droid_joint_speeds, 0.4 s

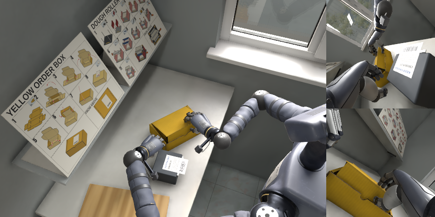R joints 60 30 -87 118 -11 -106 90, 555 -120 104, 55 -24 -80, 77 -23 59, 33, tips 16 24 124, 21 72 126, 5 71 125, -12 67 122, -28 68 110. L joints 73 40 -79 79 126 -53 -88, 599 90 106, 28 -33 -90, 21 94 -28, 30, tips 15 -24 124, 21 -69 125, 4 -69 125, -13 -70 122, -27 -72 109. Torso joints 696. Base. Camera 117 689 1286, 38 -53 -76, -81 -59 0

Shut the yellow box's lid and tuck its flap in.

[0.01, 0.08, 0.22, 0.02, 0.40, 0.14, -0.11, 0.66, -0.002, -0.005, -0.001, 0.000, 0.008, -0.001, 0.001, 0.003, 0.000, 0.000, 0.003, 0.000, 0.000, 0.003, 0.000, 0.00, -0.01, 0.00, -0.01, 0.00, 0.00, 0.00, 0.69, 0.000, 0.000, 0.000, 0.000, 0.000, 0.000, 0.000, 0.000, 0.000, 0.000, 0.000, 0.000, 0.000, 0.000, 0.000, 0.000, 0.000, 0.000, 0.000]
